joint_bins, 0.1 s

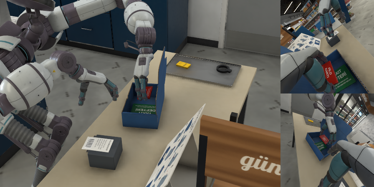R joints 150 87 -94 139 89 -69 28, 535 -290 184, 0 0 -100, 89 46 0, 119, tips 21 -14 152, 30 130 153, 6 130 155. L joints 142 27 -102 100 114 -45 -27, 710 -127 129, 11 -3 -99, 0 100 -3, 90, tips 21 -3 153, 29 -113 155, 6 -115 154. Torso joints 276. Base. Camera 961 -1507 1084, -16 81 -57, 99 16 -4

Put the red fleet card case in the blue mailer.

128 129 128 129 128 128 128 255 128 128 128 128 128 128 128 128 128 125 127 124 129 124 133 129 162 128 128 128 128 128 128 128 128 128 128 128 128 128
